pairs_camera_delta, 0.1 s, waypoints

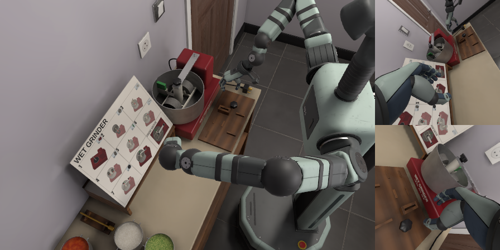R 197 -169 1450, 5 57 82, -100 -1 7, 46, tips 12 10 104, 20 68 105, 6 68 105, -8 34 55. L -35 103 1060, 3 55 84, 9 83 -55, 45, tips 12 -11 104, 18 -68 106, 3 -68 105, -10 -69 102. Base. Camera 2085, -4 -55 -83

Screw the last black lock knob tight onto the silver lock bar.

R: position x=+28 y=+29 z=+49 rotation rx=+1.2 ry=+2.0 rz=+3.5 thumb thumb_x=+0 thumb_y=+0 thumb_z=+0 index index_x=+0 index_y=+0 index_z=+0 middle middle_x=+0 middle_y=+0 middle_z=+0 ring ring_x=+0 ring_y=+0 ring_z=+0 | L: position x=+0 y=+1 z=-1 rotation rx=+0.1 ry=+0.0 rz=-0.2 grip=+1 thumb thumb_x=+0 thumb_y=+0 thumb_z=+0 index index_x=+0 index_y=+0 index_z=+0 middle middle_x=+1 middle_y=+0 middle_z=+0 ring ring_x=+0 ring_y=+0 ring_z=+0 | base forward=+0 left=+0 turn_left=+0.0
